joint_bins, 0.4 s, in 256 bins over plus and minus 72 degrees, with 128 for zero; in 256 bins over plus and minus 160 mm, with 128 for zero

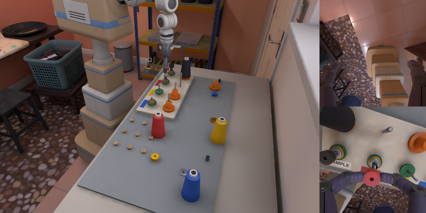R joints 4 138 -119 134 16 6 -138, -68 -527 964, 0 1 -100, -88 -47 0, 21, tips 0 -21 130, 0 17 130. L joints 119 3 -122 73 -70 36 -112, 455 134 1057, 0 0 -100, 0 -100 0, 126, tips 0 75 146, 0 -74 147. Torso joints 548. Base. Camera -893 -1055 1480, 66 45 -60, 56 -83 0

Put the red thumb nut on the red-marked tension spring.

129 126 128 127 128 127 128 13 128 128 128 128 128 128 128 128 128 128 128 128 128 255 128 128 128 128 128 128 128 128 128 128
